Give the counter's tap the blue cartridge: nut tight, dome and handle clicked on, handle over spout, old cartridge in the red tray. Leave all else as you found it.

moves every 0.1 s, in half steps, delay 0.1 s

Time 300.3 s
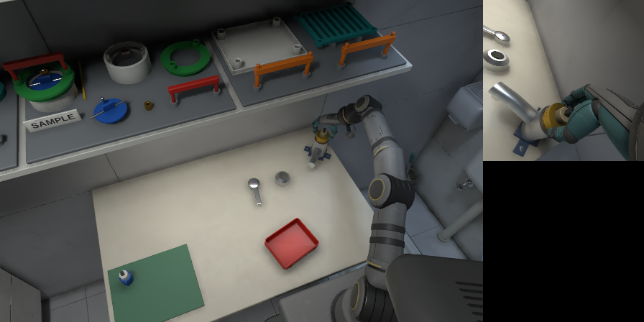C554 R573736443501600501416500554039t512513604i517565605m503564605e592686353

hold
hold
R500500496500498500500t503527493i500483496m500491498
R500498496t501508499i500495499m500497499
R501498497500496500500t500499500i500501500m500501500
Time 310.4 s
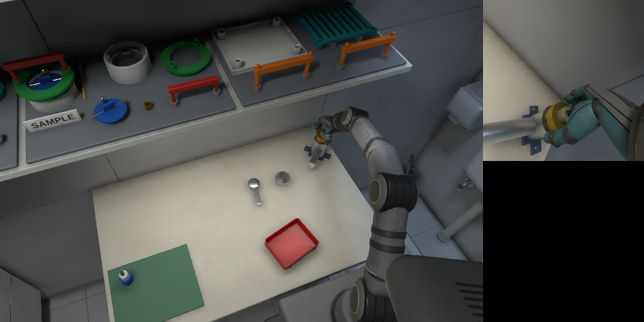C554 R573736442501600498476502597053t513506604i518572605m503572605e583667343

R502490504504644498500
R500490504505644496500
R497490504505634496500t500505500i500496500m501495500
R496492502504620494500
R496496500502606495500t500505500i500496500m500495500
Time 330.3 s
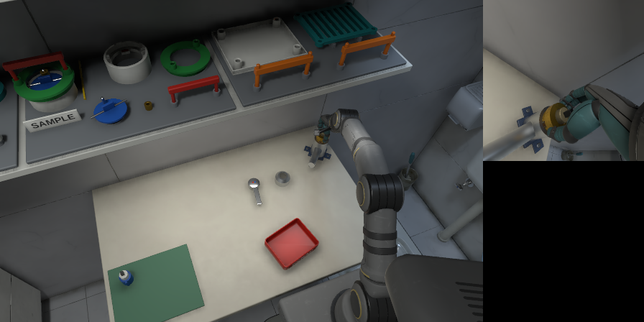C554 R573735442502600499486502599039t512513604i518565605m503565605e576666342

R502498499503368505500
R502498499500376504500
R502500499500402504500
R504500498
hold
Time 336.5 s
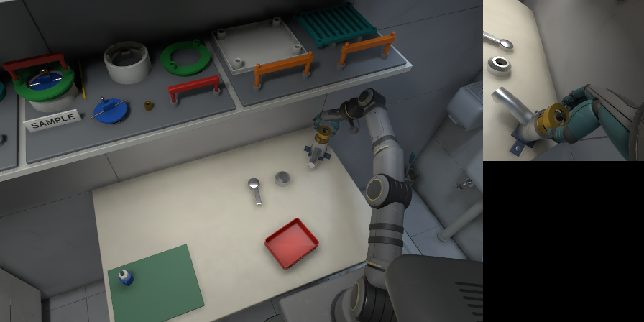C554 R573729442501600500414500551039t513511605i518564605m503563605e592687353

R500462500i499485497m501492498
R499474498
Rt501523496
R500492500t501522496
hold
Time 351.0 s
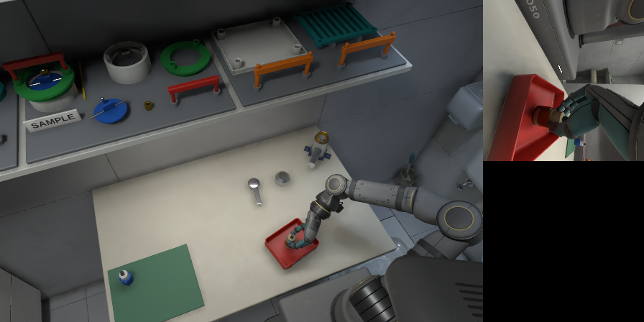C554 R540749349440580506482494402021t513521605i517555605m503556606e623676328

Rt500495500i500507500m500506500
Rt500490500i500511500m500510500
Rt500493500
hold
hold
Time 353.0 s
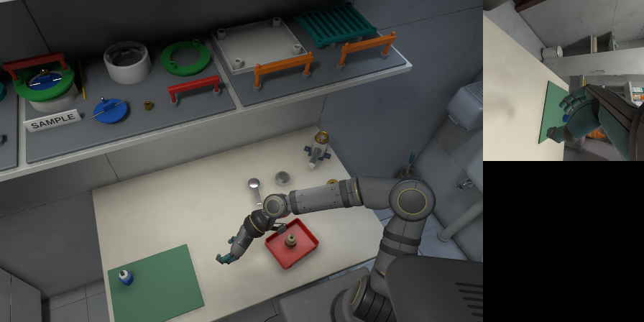C554 R486736335448582524455497411042t513513605i517567605m503567606e590663338

R339494454503526501500
R339494454502526499500
R339496454502526499500
R339496454503526501500
R342496455503524501500
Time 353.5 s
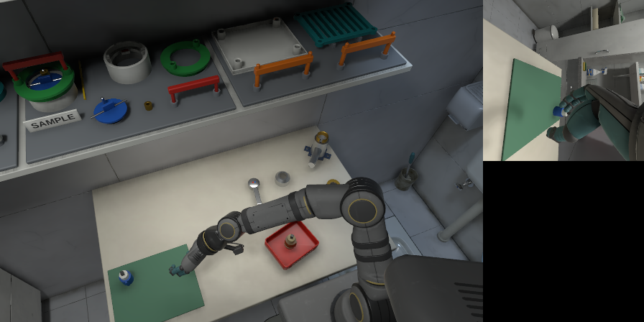C554 R455736326454582533440498420042t513513605i517567605m503567606e560660332

R347494456503524501500
R357494459503522501500
R385494466504518500500
R415496474504514500500
R449496484
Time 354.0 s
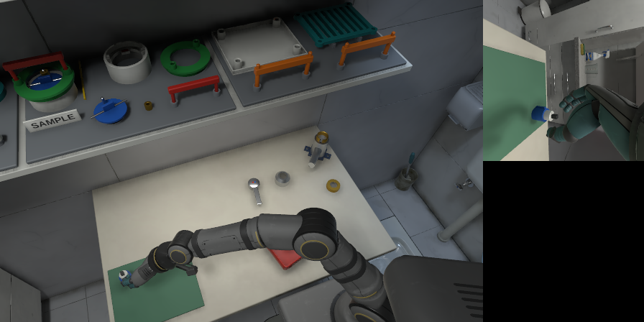C554 R426736319460583540429499430042t513513605i517567605m503567606e535667316

R470498492
R486498498501502502500
R494500501
hold
hold
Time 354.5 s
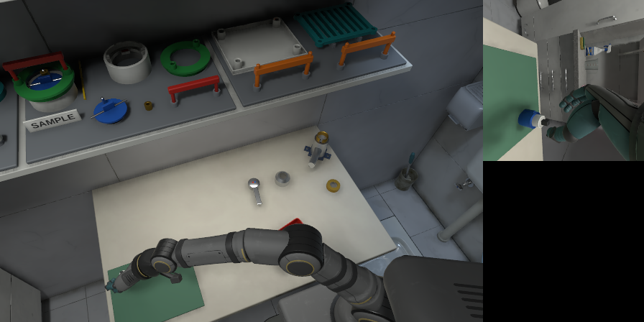C554 R419735316461582542426500433042t513513605i517567605m503567606e530670310

R500498500
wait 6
R504498503
hold
hold
hold
hold
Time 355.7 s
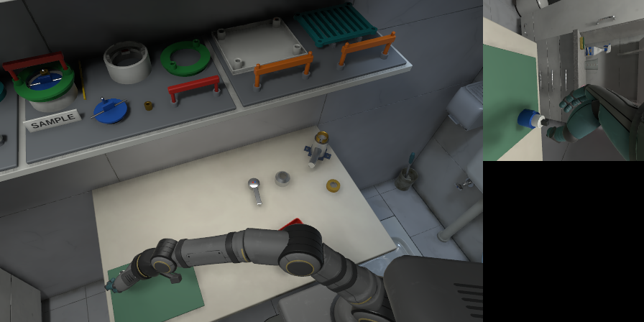C554 R419735316461582543426500433042t513513605i517567605m503567606e529670310

R492520506500510500500
R485542511500518500500
R480558514500520500500
R480558518500516500500t500502500i500497500m500497500
R484554518t500506499m500498499
R487548519t500502500m500497500
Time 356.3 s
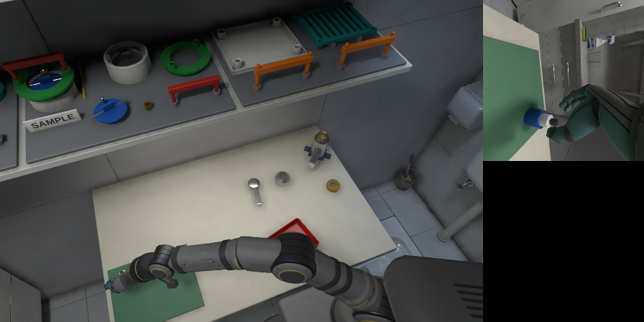C554 R417742318465582546420500439041t513513605i517566606m503567606e525675307

R492534515t500505500i500497500m500498500
Rt500499500i500499500m500499500
hold
Rt500502500i500497500m500497500
Rt500504500i500494500m500495500
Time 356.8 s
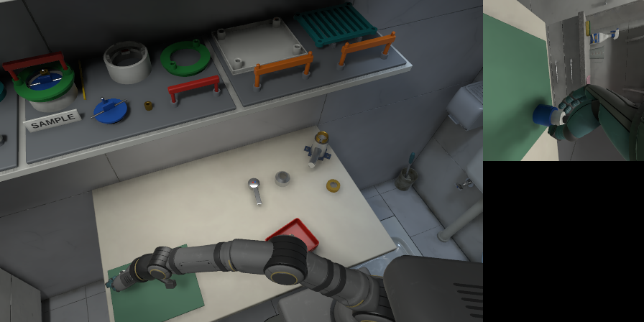C554 R415749321466582546419500441034t513516604i517563606m503564605e523679308

Rm500495500
Rt500504500i500494500m500495500
Rt500504500i500494500m500495500
Rt500504500i500494500m500495500
Rt500501500i500493500m500495500
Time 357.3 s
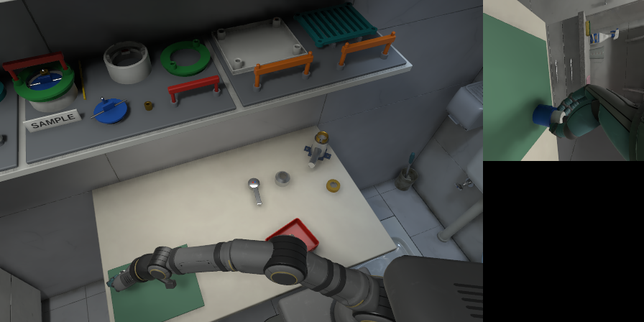C554 R415749321466582546419500441022t513521604i517555606m503557605e523680308

Rt500499500i500499499m500495500
Rm500497500
Rt500508498i500494498m500499499
Rt501515497i500490498m500498499
Rt502518495i500487496m500497498
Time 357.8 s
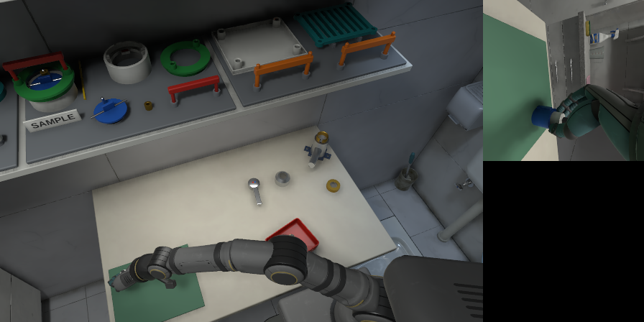C554 R415749321466582546419500441020t513520605i517553605m503552606e523680308

Rm500496498
Rm500495498
Rt502516496i499486496
hold
hold
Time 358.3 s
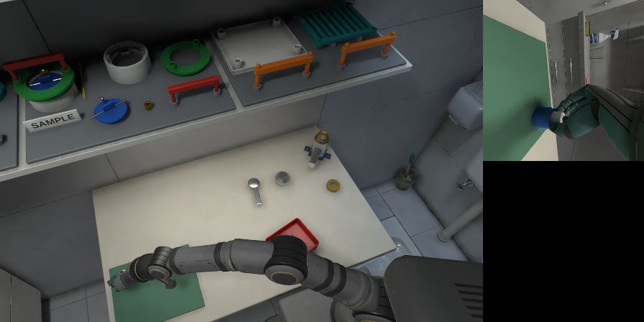C554 R415749321466582546419500441018t512522604i518552606m503553605e523679308

hold
R504476503
R510452507500502500500
R531438523500506500500t503514496i499489495m501496498
R555440543500508500500t503511497i499490496m501497498
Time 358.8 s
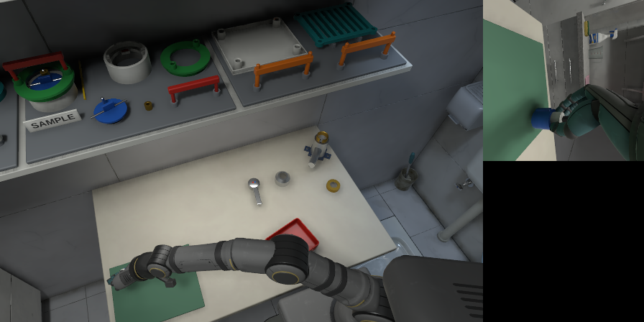C554 R415745321466582546419500441017t512522604i518551606m503553605e523678308

R581454564500512500500t503512497
R597464576500514500500t502513497m500497499
R610472584500516500500t502512497
R619476590500518500500t502514497i499489496
R624480595500520500500t502515496i499488496m500496499
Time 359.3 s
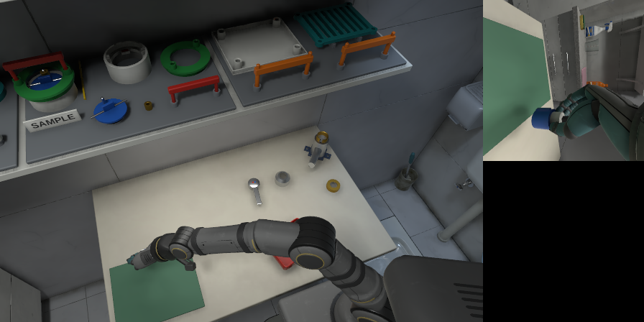C554 R431737334470582549414500448018t513521604i518552606m503553605e535665312

R627482597499520498500t503517495i499487495
R627482597499520498500
R627482597499520498500
R627482597500518500500t502516496
R627482597500518500500
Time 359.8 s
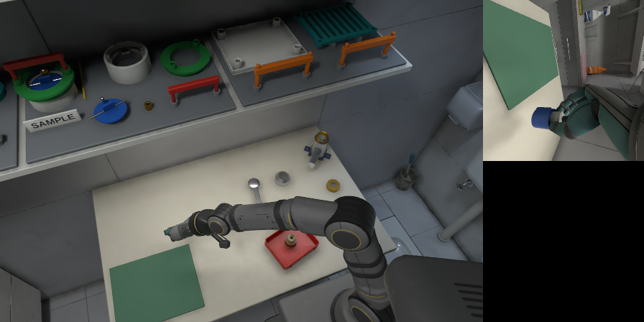C554 R456733352477582552408500460017t513522604i518551606m503553606e553655318

R628484599500520500500e590480513
R629484601499520498500t502514496i499489496
R629484601499520498500t502512497i500490497m500497499
R629482601500520500500
R629482601500520500500
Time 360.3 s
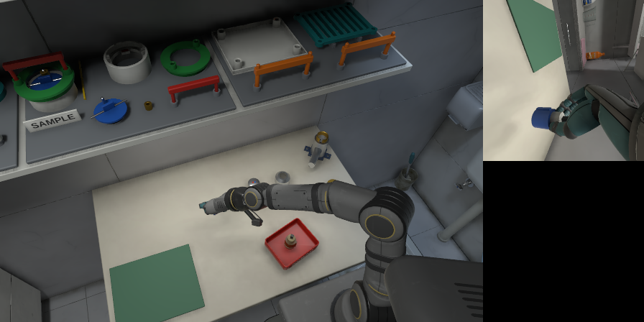C554 R480730371484582555404500472018t513522605i518551606m503552606e570652322

R629482601500520500500t501512497
R628482599500520500500
R628482599502520499500
R628482599500520500500
R628484599500520500500
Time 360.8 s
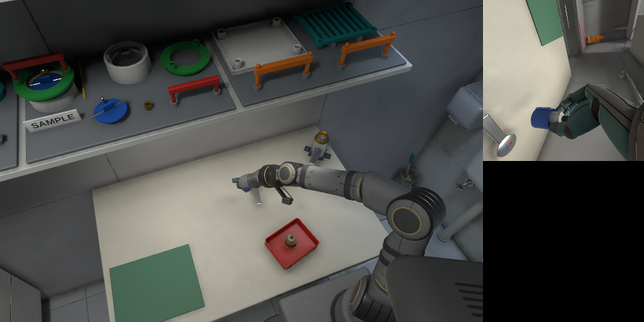C554 R505727390491582557401500484018t513522605i519551606m503553606e585652322

R628484599500520500500
R628484599500520500500
R628484599499520498500
R627484597499520498500t502514496i498488495m501496498e526514512
R624484595500520500500t502515496e523516516
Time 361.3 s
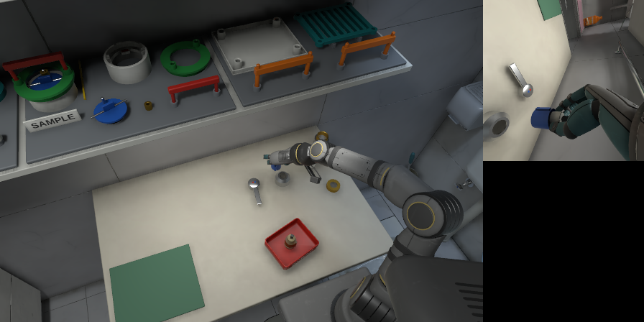C554 R530724408498582557400500497017t513522605i519551606m503553606e595654323

R620484592502518499500t502516496i499487495
R615486590502518499500
R609488586502516499500
R601490579500514500500
R594492573500512500500
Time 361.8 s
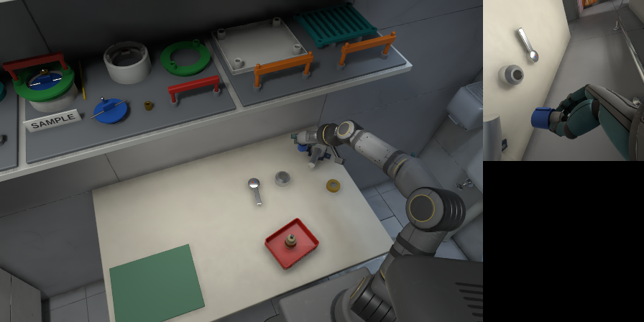C554 R553721426505582557400500509017t513521605i518551606m504552605e599658327

R587496568
R580500562500506500500
R568502552
R555504543
R540502530
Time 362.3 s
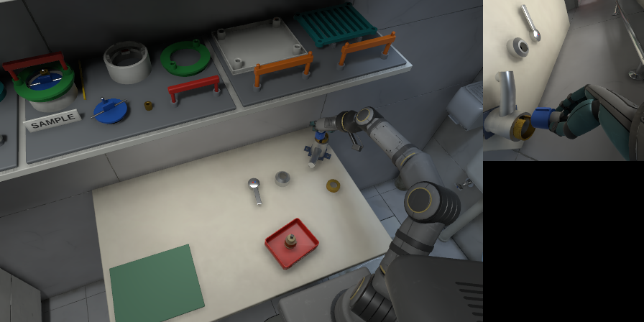C554 R569721438507582557401499514017t513521605i518551606m504552605e603665334

R525502519
R513500509t502512497i499490497m500498499
hold
hold
R501498502
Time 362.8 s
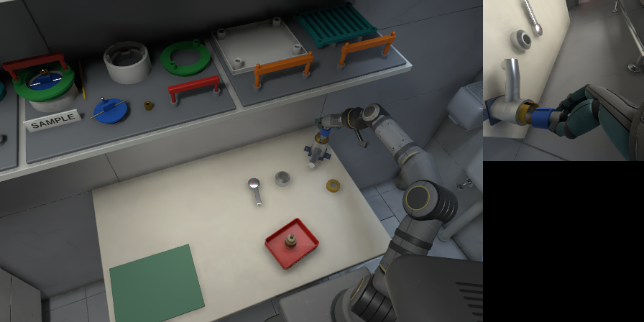C554 R573721441508582557401500514018t513521605i518551606m504553605e604668337

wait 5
R500500500
R499500498
hold
hold
hold
R498502501498502505500
R498504501493502510500
R498504501492502515500
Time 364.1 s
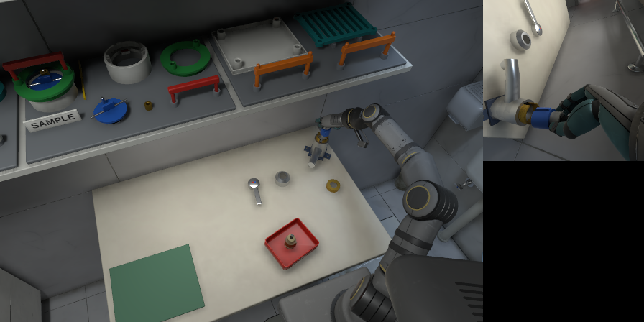C554 R573721441507582556401499514018t513521605i518551606m504553605e604668337

R498506501492502517500
R498510501493502514500
R500516500
R500520500
R500524500t503512497
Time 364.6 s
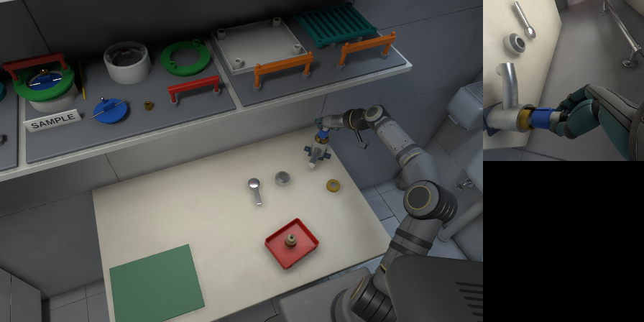C554 R573724441500585553402491516018t513521605i518551606m504553605e606671338

R500518500
hold
hold
hold
hold
R500512500
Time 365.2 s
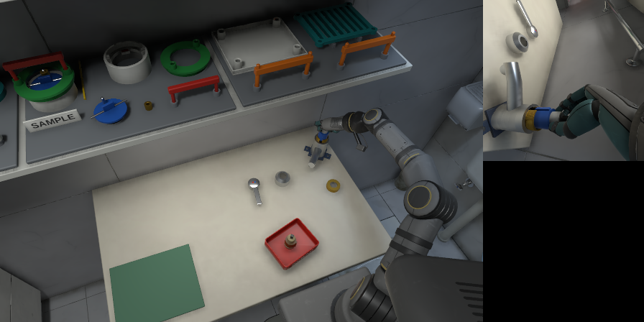C554 R573726441500585552402490516018t514521605i518551606m504553605e607672339

R500524500
R500536500
R498538501
R498528501
hold
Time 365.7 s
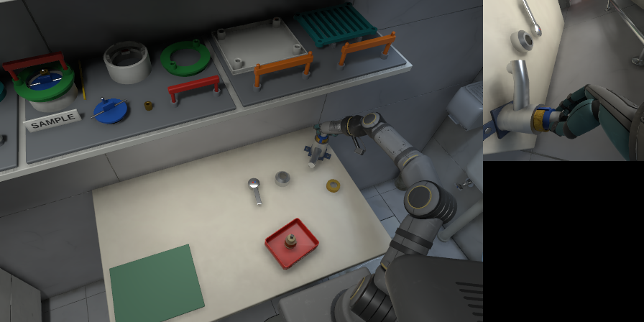C554 R573731441500585552402490516018t514521605i518551606m504553605e608674339

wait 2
Rt502509498i499492497m500499499
Rt501503499i500497499m500499500
Rt500499500i500501500m500501500
R500500500t500499500i500501500m500501500
Rt500498500i500502500m500502500
Rt501498500i500502500m500503500
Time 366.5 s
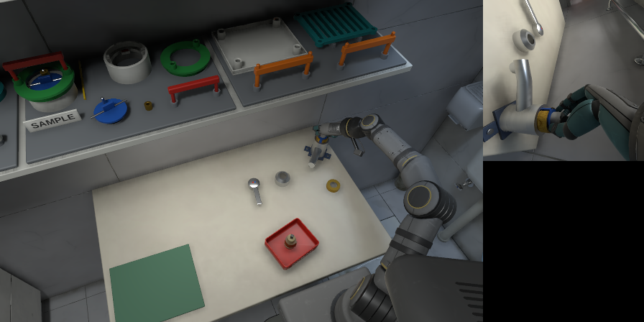C554 R572733441500585552402490516021t513519605i518553606m504554605e608674340

Rt500495500i500507500m500506500
Rt500491500i500513500m500511500
Rt499493500m500510500
Rt500497500i499507499
hold
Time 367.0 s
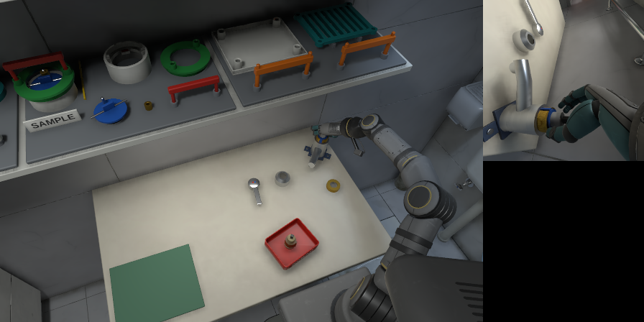C554 R572733441500585552402490516041t513511605i518565606m504565606e608674340

Rt500501500
hold
hold
R500498500
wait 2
R500478491
R502462481497502499500t500497500i500503500m500502500
R509460458488512503500t500492500i500508500m500508500
R518476439477522507500t500490500i500510500m500509500
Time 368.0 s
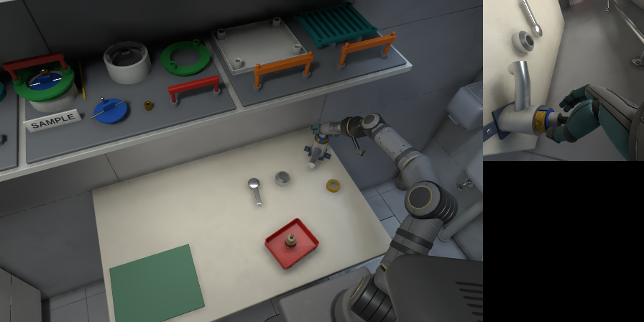C554 R573730440500585552402490516043t513512605i518567605m504567606e608673339

R528508423465534510500i500507500
R535536415457542511500
R538556412452546511500
R540564411450548512500
R538562416453546513500
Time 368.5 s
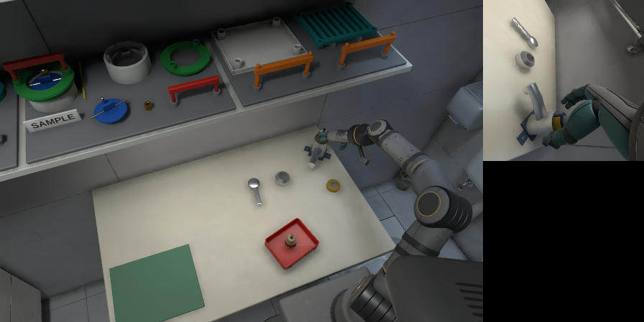C554 R578732426504594533408491538061t513502605i518576605m504576605e607663329

R537558423455542512500
R530548437463534511500
R522536452472526506500
R514522469482516504500
R509514482490510502500
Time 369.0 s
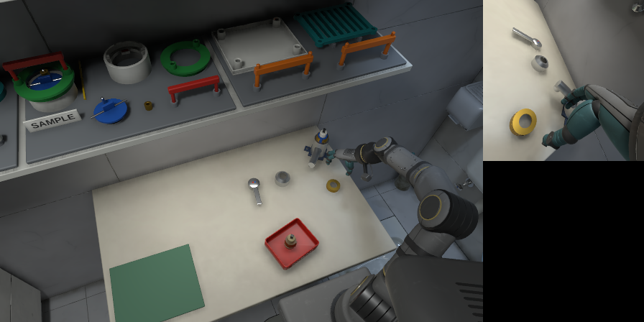C554 R584743410501600505422498563062t513502605i518576605m504576605e605659325

hold
hold
hold
R500500500
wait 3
R495522494498500501500
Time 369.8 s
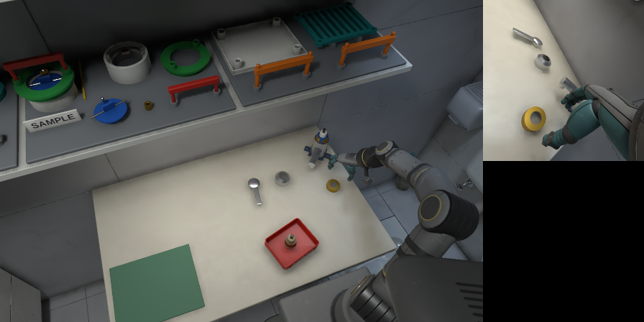C554 R585745408500600501425500566062t513502605i518576605m504576605e605659325

R491544485
R486560480
R486564480t500502500i500497500m500498500
R486558484i500498500m500499500
R487552486t500508500i500494500m500497499
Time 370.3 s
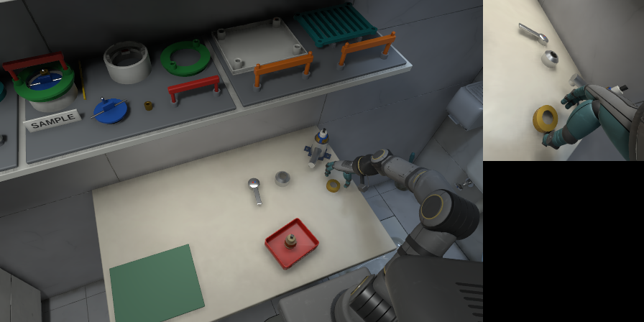C554 R583753405500600500425500566060t513503605i518575605m504575605e607661326

R491536491t499500500i500499500m499500500
Rt500507500i500495500m500497500
Rt500499500i500502500m500499500
Rt500501500i500497500m500497500
Rt500503500i500495500m500495500
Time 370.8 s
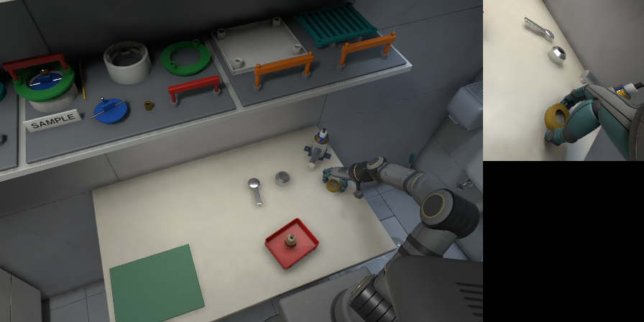C554 R582759404500600500425500566052t513508605i518572605m504573605e609663328

Ri500495500
Ri500495500m500495500
Rt500504500i500495500m500495500
Rt500499500i501500500m500495500
Ri500501500m500495500
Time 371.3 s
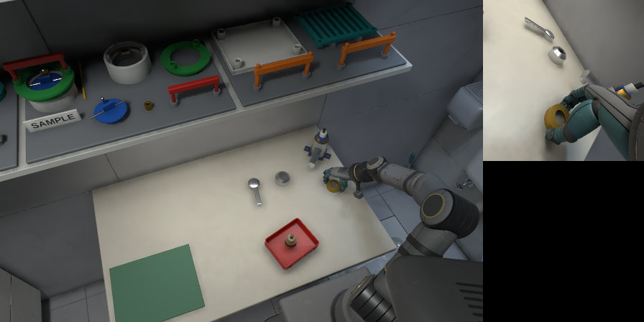C554 R582759404500600500425500566043t513510605i518566605m504566605e609663328

Rt500504500i500497500m500499500
Rt500513498i499492499m500498499
Rt501520497i500488498m500496499
Rt501520497i500488498m500494499
Rt501520496i500486497m500492498
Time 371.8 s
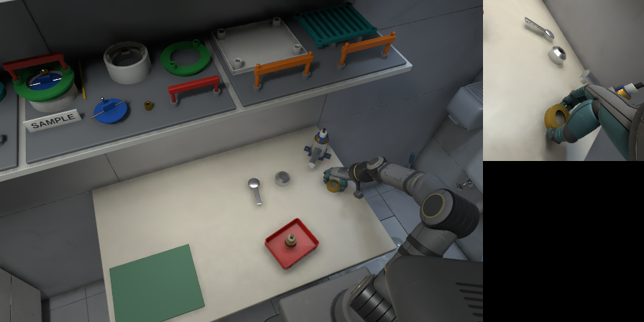C554 R582759404500600500425500566040t513512605i518565605m503565605e609663328

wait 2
R498474501
R498446505
R495418518500496500500
R492402535500492500500
R486392555500488500500
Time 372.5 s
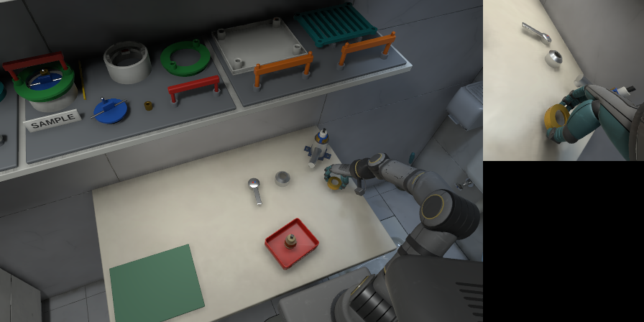C554 R582753404500600500425500566040t513512604i519564605m503564605e607661326

R485384571500484500500
R479382583500482500500
R481386591500482500500
R478398594500484500500
R479414596500486500500
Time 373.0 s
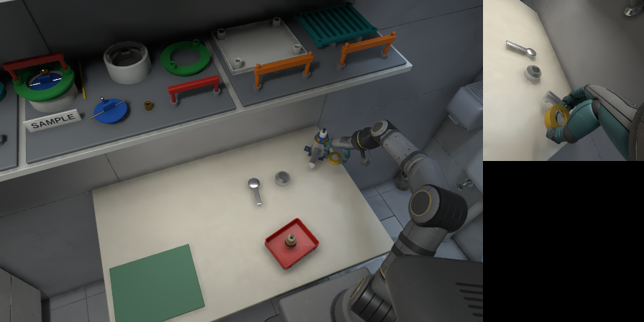C554 R579731417500600500419500558040t513512604i519564605m503564605e602661330

R479442596500488500500
R481468593
R483492581
R486504569
R489506547
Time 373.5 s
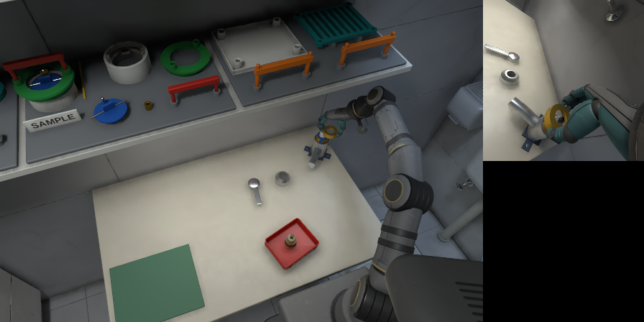C554 R575720435500600499414500551040t513512604i519564605m503564605e596677347

R494506529
R497502517
hold
R500498504502500499500
R501498502
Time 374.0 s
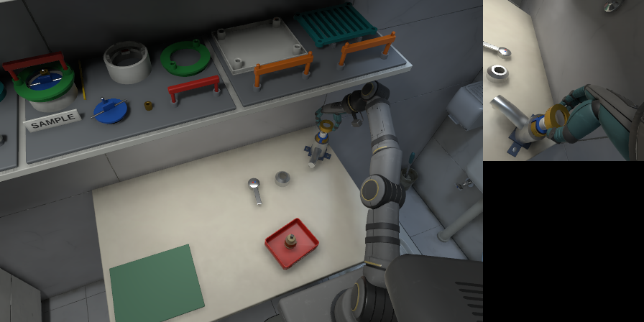C554 R573722442500600499414500552040t513512604i519564605m503564605e589690355

hold
hold
hold
R498514501
R497528499
R497538499
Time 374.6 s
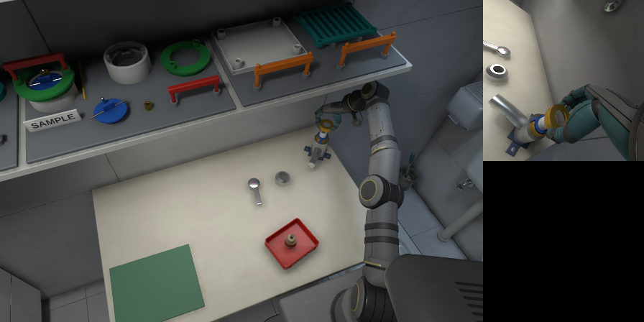C554 R573722442500600500414500552040t513512604i519564605m503564605e589690355

R499538498
R500540500
R500542500
R500532500
hold
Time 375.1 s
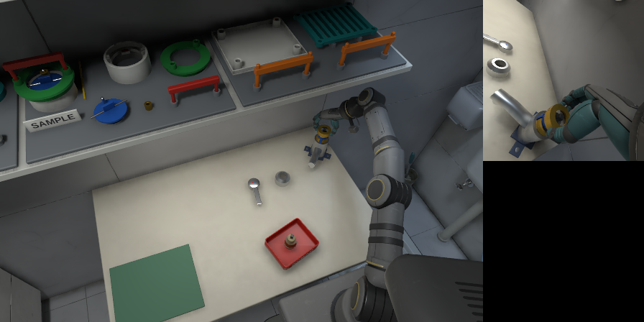C554 R573730442500600500414500552040t513512604i519564605m503564605e592687353

R500506500
hold
Rt502520496i498486497m501492498
hold
R500500500t503524495i498484496m501491497
